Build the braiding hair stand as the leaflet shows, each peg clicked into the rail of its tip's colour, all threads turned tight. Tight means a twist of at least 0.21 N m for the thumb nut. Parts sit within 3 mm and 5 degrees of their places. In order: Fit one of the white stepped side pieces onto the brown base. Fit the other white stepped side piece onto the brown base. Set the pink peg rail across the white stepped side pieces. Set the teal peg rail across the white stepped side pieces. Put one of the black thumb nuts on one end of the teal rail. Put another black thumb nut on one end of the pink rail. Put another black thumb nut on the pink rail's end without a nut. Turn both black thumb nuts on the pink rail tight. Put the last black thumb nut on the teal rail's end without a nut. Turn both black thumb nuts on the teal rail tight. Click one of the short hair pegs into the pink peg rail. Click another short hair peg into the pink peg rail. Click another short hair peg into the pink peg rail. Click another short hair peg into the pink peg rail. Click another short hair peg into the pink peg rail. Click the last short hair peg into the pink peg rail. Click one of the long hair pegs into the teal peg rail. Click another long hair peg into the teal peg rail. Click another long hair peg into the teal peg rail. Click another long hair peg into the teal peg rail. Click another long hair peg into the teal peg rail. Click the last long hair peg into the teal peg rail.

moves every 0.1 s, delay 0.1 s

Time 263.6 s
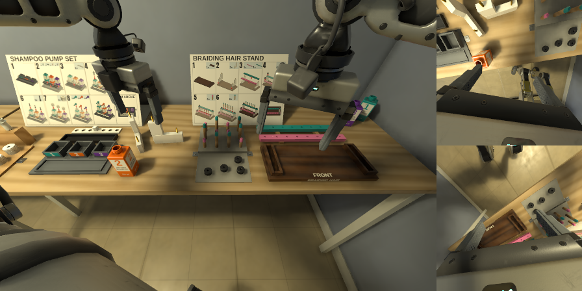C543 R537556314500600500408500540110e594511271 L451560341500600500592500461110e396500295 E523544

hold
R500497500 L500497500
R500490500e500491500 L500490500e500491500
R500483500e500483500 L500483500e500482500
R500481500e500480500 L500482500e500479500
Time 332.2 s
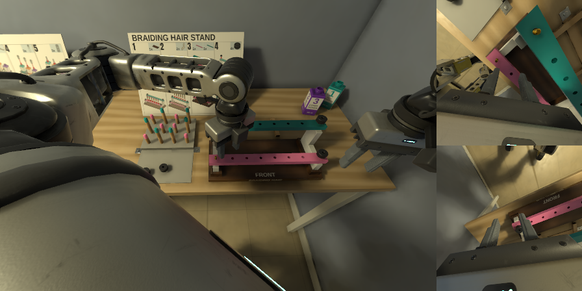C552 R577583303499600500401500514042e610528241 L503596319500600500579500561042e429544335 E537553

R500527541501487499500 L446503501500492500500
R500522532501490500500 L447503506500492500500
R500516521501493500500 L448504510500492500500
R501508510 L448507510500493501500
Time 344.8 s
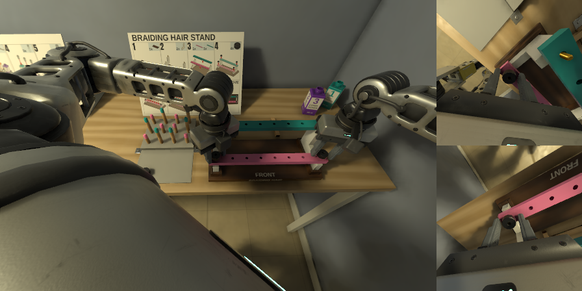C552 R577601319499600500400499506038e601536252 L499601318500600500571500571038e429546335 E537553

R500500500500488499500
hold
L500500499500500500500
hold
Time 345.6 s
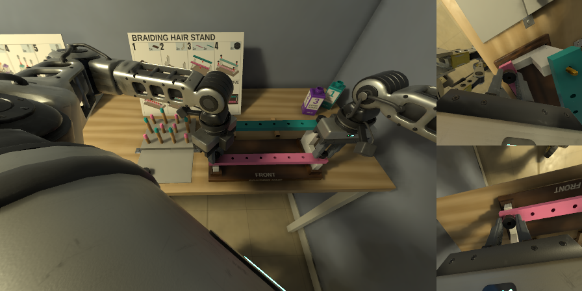C552 R577601319500600500400500499027e601536252 L499601318500600500567500574027e429546335 E537553

R500500500500544500500 L500500500500543500500
R500500500500552501500 L500500500500552500500
R500500500500554501500 L500500500500554500500
R500500500500554500500 L500500500500555500500e500493502
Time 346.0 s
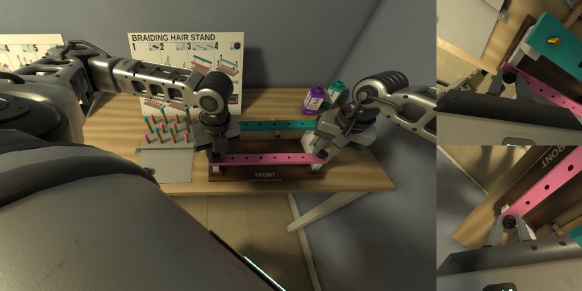C552 R577601319500600500424500565027e601537252 L499601318500600500599500513027e429544335 E537553

R500500500500554500500 L500500500500555500500
R500500500500555500500 L500500500500554501500
R500500500500555500500 L500500500500554501500
R500500500500554500500 L500500500500554500500
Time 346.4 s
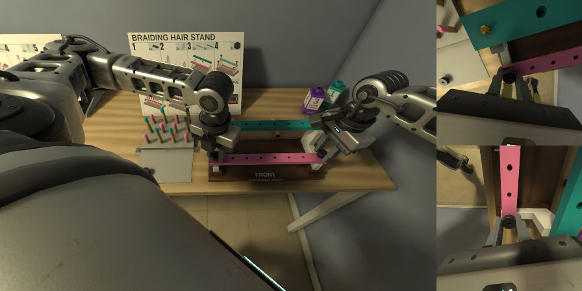C552 R577601319500600500494500600027e601538252 L499601318500600500578501437027e430542336 E537553

R500500500500554500500 L500500500500554500500
R500500500500554500500 L500500500500554500500
R500500500501554500500 L500500500500554501500
R500500500501554500500 L500500500500554501500e501495502
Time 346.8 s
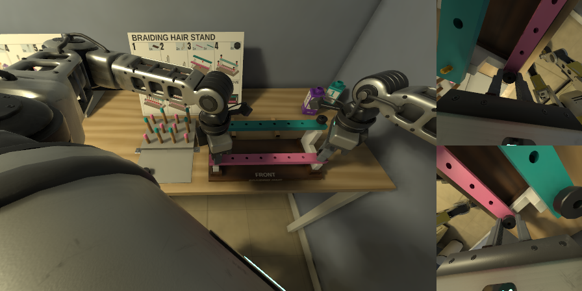C552 R577601319500600500568500574027e601539252 L500601318500600500509500400027e430541336 E537553

R500500500500555500500 L500500500500555500500
R500500500500555500500 L500500500500555500500
R500500500500554500500 L500500500500554500500
R500500500500554500500 L500500500500554500500
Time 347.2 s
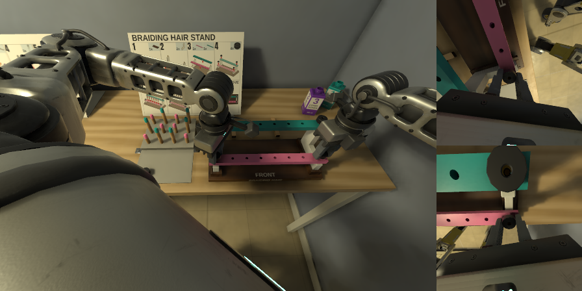C552 R577601319500600500600500502027e601540252 L500601318500600500435500424027e430540336 E537553

R500500500500554500500 L500500500500554500500e501495501
R500500500500554500500 L500500500500554500500
R500500500500554500500 L500500500501555500500
R500500500500555500500 L500500500501555500500
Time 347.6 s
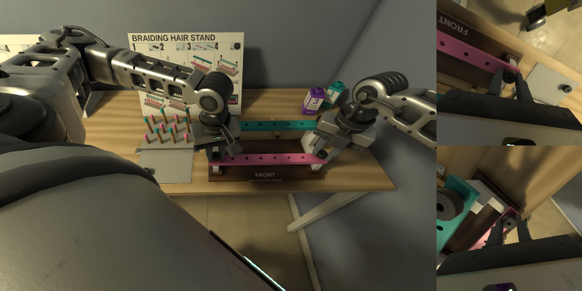C552 R577601319500600500571500430027e601542251 L499602318500600500400500495027e430539337 E537553

R500500500500555500500 L500500500500554500500
R500500500500554500500 L500500500500554500500e503495501
R500500500500554500500 L500500500500554500500
R500500500500554500500 L500500500501554500500
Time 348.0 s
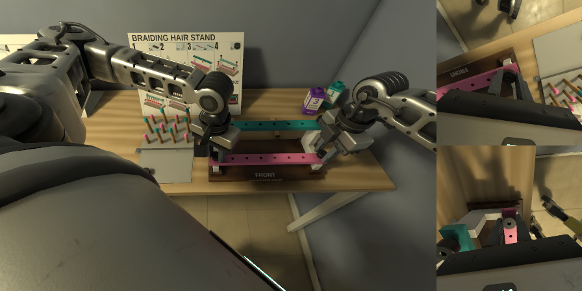C552 R577601319500600500498500400027e601543251 L500601318500600500427500568027e431537337 E537553

R500500500500554500500 L500500500501554500500
R500500500500554500500 L500500500500555500500
R500499500500551500511 L500500500500551500511
R500499500500534500500 L500500500500534500500
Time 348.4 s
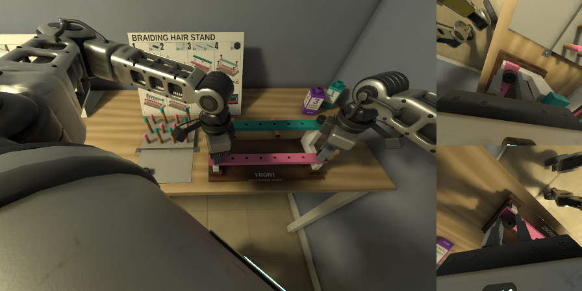C552 R577601319500600500428500431035e600545251 L499601318500600500497500600038e431536337 E537553

R500500500500512500500 L500500500500511500500
R500501500500482500500 L500500500500482500500e500496501
R500500500500458500500 L500500500500458500500
R500500500500447500500 L500499500501447500500
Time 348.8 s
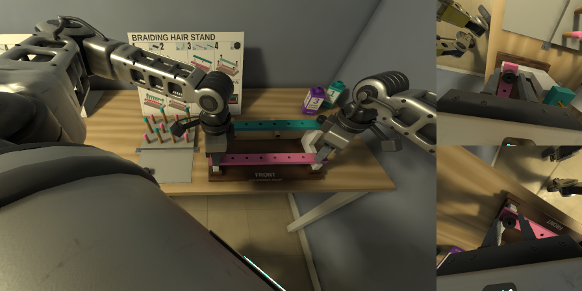C552 R577601319500600500442500419038e600544251 L500601318500600500479500598038e431535337 E537553

R500500500500445500500 L499500500501445500500
R500500500500445500500 L500500500500445500500
R500499500500445500500 L500500500500445500500
R500500500500445499500 L500500500500445500500
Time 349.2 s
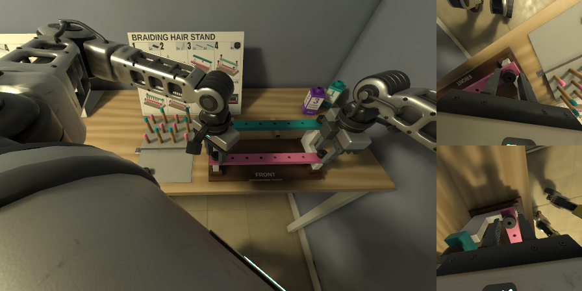C552 R577601319500600500519500402038e601543251 L499601318499600500414499551038e431537337 E537553

R500500500500445499500 L500500500500445499500
R500500500500445500500 L500500500500445500500e499500500
R500500500500445500500 L500500500500445500500
R501500500500445500500 L501500500500445500500
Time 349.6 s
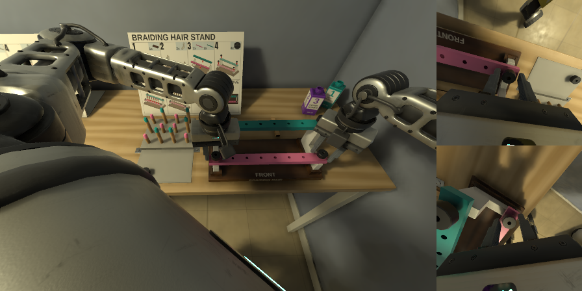C552 R577601319500600500585500447038e601541251 L499601318500600500404500473038e430538337 E537553

R500500500500445500500 L500500500500445500500
R500500500500446500500 L500500500500446500500
R500500500500445500500 L500500500501446500500
R500500500500445500500 L500500500500445500500
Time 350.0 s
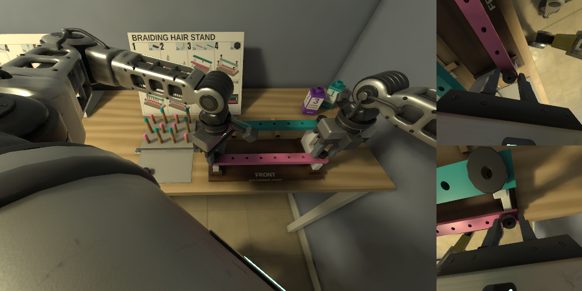C552 R577601319500600500597500525038e601540252 L499601318500600501454500411038e430540336 E537553

R500500500500445500500 L500500500500445500500e500500500
R500500500500445500500 L499500500500445500500
R500500500500445500500 L500500500500445500500
R500500500500445500500 L500501500500445500500
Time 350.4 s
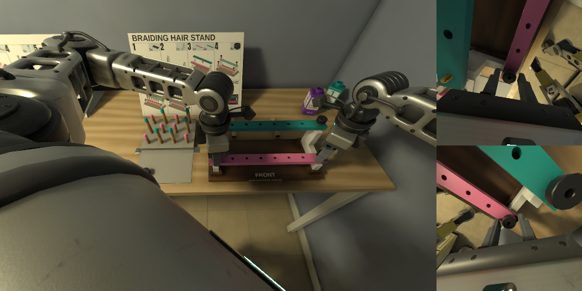C552 R577601319500600500548500588038e601539252 L499601318500600500533500406038e430541336 E537553

R500500500500445500500 L500500500500445500500
R500500500500446500500 L500500500500445500500
R500500500500446500500 L500500500500445500500e499501500
R500500500500445500500 L500500500501445500500
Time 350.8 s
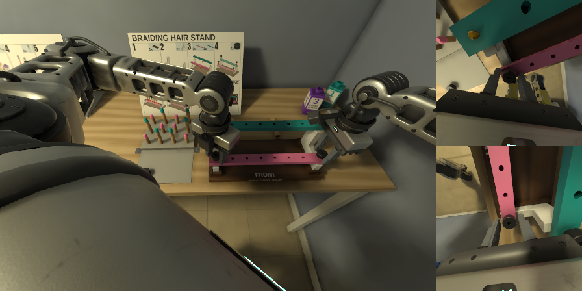C552 R577601319500600500460500592038e601538252 L499601318499600500595501469038e430543336 E537553

R500500500500445500500 L500500500501445500500
R500500500500445500500 L500500500500446499500
R500500500500445500500 L500500500500446499500
R500500500500445500500 L500500500500445500500e499501500
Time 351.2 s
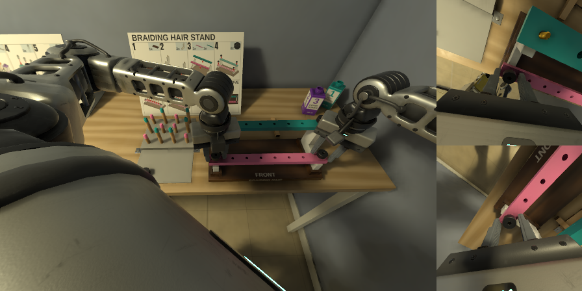C552 R577601319500600500410500543038e601537252 L499601318500600500592500538038e429545335 E537553

R500500500500449500500 L500500500500449500500
R500500500500468499500 L501500500500468500500
R500500500500488499500 L500500500500488500500
L500500500
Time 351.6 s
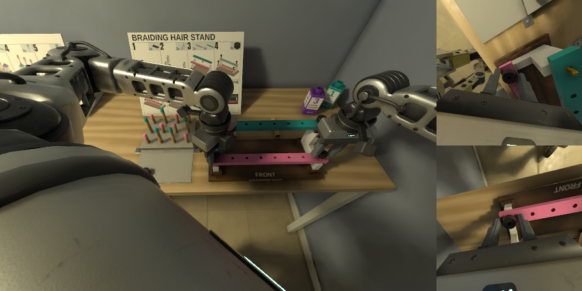C552 R577601319500600500400500495038e601536252 L499601318500600500563500578038e430545335 E537553

hold
R500500500500501500462 L500500500500501500462
R500500500500502500500 L500500500500502500500
R500500500500507500500 L500500500500507500500
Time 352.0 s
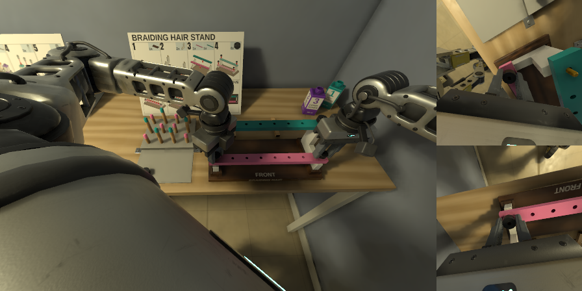C552 R577601319500600500400500496027e601536252 L499601318500600500564500577027e430545335 E537553

R500500500500525500500 L500500500500525500500
R500500500500544500500 L500500500500543500500
R500500500500552501500 L500500500500552500500
R500500500500551501500 L500500500500552500500
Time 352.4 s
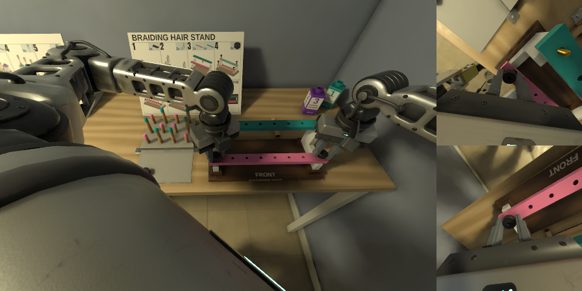C552 R577601319500600500412500548027e601537252 L499601318500600500594500533027e430544335 E537553

R500500500500540500500 L500500500500540500500
R500500500500526500500 L500500500500526500500
R500500500500519500500 L500500500500519500500e501495501
R500500500500518500500 L500500500500518500500
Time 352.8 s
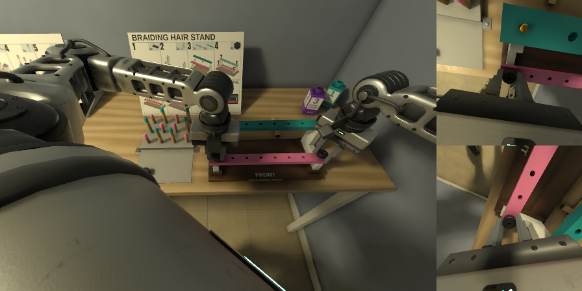C552 R577601319500600500443500582027e601537252 L499601318500600500599500487027e430543335 E537553

R500500500500518500500 L500500500500518500500
R500500500500520500500 L500500500500520500500
R500500500500533500500 L500500500500532500500
R500500500500544500500 L500500500500544501500
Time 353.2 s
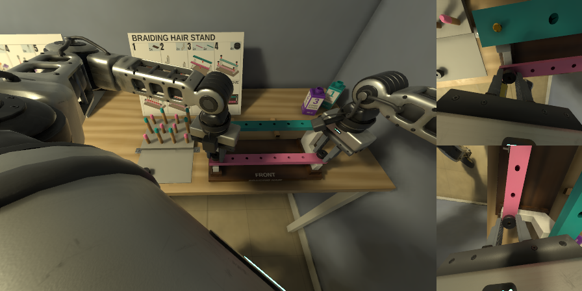C552 R577601319500600499475500597027e601538252 L499601318500600500588500453027e430543335 E537553

R500500500500538500500 L500500500500538501500
R500500500501526500500 L500500500500526500500
R500500500501519500500 L499500500500519500500
R500500500500518500500 L500500500500518500500
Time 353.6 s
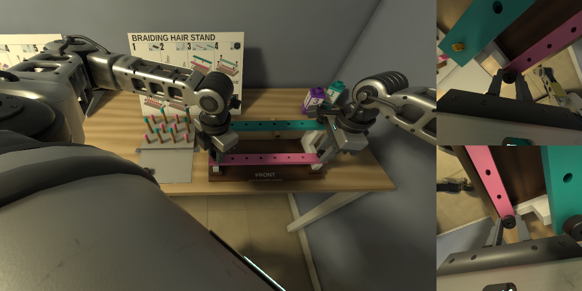C552 R577601319500600500520500598027e601538252 L500601318500600500559500420027e430542336 E537553

R500500500500518500500 L500500500500518501500
R500500500500520500500 L500500500500520501500
R500499500500532500500 L499500500500532500500
R500499500500546500500 L499500500500546500500e500494501
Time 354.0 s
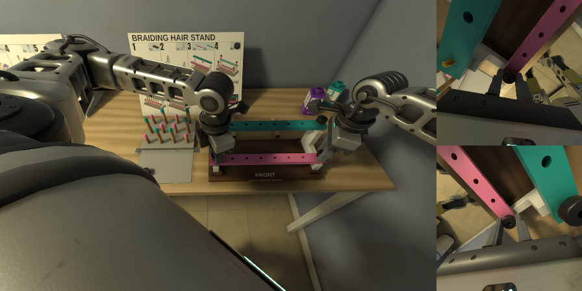C552 R577601319500600499553501585027e601539252 L499601318500600500528500404027e430542336 E537553

R500500500501553500500 L500500500500553501500
R500500500501552500500 L500500500500552501500
R500499500500539500500 L499500500500539500500
R500499500500526500500 L499500500500526500500
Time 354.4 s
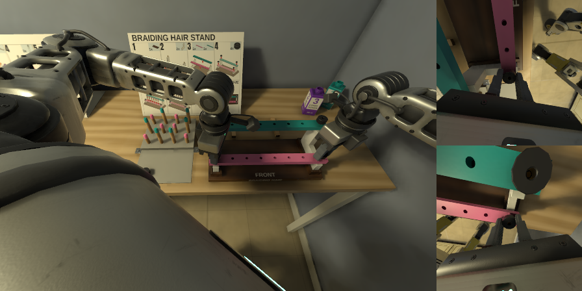C552 R577601319500600500596500527027e601540252 L499601318500600500455500411027e430540336 E537553

R500499500500519500500 L500500500500519501500
R500499500500518500500 L500500500500518501500
R500499500500518500500 L499500500500518500500
R500499500500518499500 L499500500500518500500
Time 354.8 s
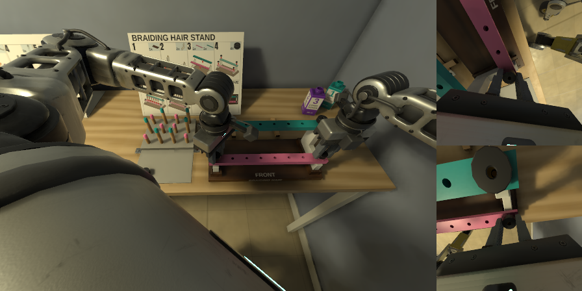C552 R577601319499600500600501503027e601540252 L499601318500600500435500424027e430540336 E537553

R500499500500518499500 L500499500501518500500
R500500500500518500500 L500499500501518501500
R500500500500517500500 L500499500500517501500
R500500500501517500500 L500500500500517500500
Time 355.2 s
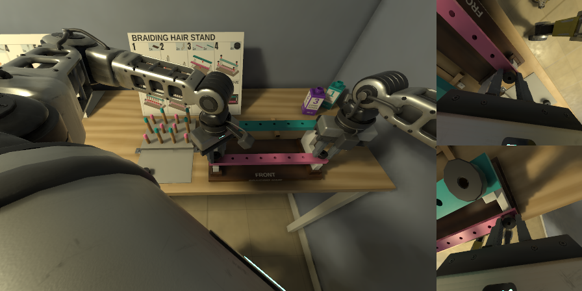C552 R577601319500600499597500476027e601541252 L500601318500600500417500444027e430540336 E537553

R500499500500518500500 L499500500500518500500e500495501
R500499500500520500500 L499499500500520500500
R500500500500533500500 L500499500500533500500
R500500500500546500500 L500500500501546500500
